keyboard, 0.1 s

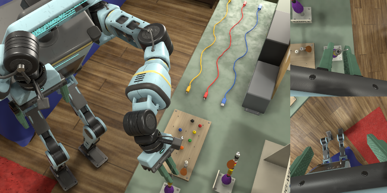R -256 735 497, 0 100 0, -75 0 -66, 110. L 73 977 426, 44 82 -37, -63 -1 -78, 21. Base. Camera 1142, 0 81 59, 100 1 0

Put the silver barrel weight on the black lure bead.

L> z5
